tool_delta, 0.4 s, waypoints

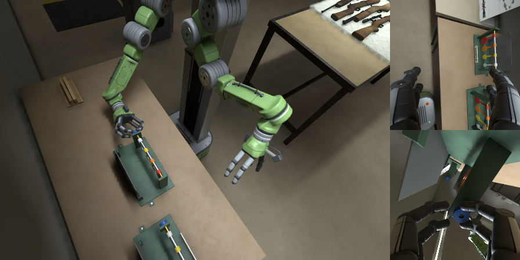R -174 815 435, 55 -1 -84, 74 47 48, 17, tips 19 -17 130, 18 16 129, -18 15 129, -18 -17 130. L 262 687 242, -17 86 -48, -79 -41 -46, 126, tips 18 74 147, 18 -74 147, -18 -74 147, -18 74 147. Base. Camera 948, 10 86 50, 99 -12 0

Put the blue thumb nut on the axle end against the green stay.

R500510499499500390513t500500500i500513507m500512505r500500500 L500499499500500500500 B499500500
